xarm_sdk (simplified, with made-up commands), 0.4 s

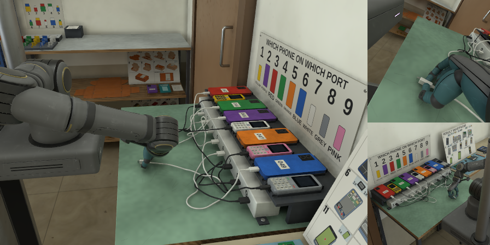R 298 -72 4, -36 12 -93, 31 95 0, 0, tips 14 29 90, 16 45 92, 6 36 55. Base. Camera 297 -776 502, 14 88 -46, 99 -15 1
arm.set_servo_cartesian([297.9, -72.4, 3.7, 179.9, -22.2, 161.8])
arm.set_gripper_position(0)
arm.move_thumb(14.4, 29.2, 90.3)
arm.move_index(15.6, 44.7, 91.9)
arm.move_middle(5.8, 36.4, 54.6)
base.move(0.0, 0.0, 0.0)

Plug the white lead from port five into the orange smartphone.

arm.set_servo_cartesian([284.3, -43.3, 10.5, 180.0, -22.1, 152.4])
arm.set_gripper_position(3)
arm.move_thumb(15.4, 39.2, 86.1)
arm.move_index(17.7, 35.8, 86.6)
arm.move_middle(5.8, 37.4, 53.6)
base.move(0.0, -0.1, 0.0)
